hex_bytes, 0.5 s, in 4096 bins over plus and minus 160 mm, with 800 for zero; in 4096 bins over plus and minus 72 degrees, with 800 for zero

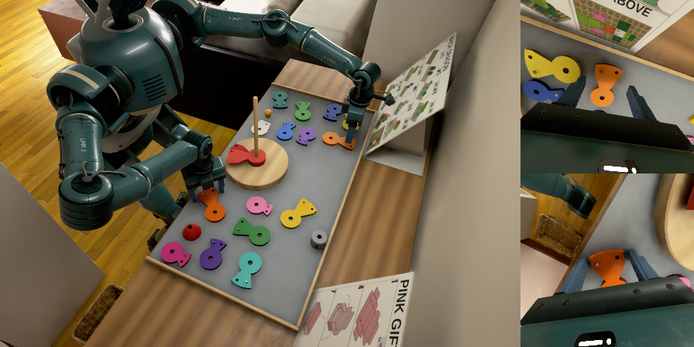R -159 803 575, 0 100 0, 92 0 39, 74. L 290 756 787, 0 100 0, -33 0 -94, 74. Base. Camera 1564, 0 78 63, 100 1 0

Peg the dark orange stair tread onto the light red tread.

8027FE80580080080EB11800800800800800800541800800800
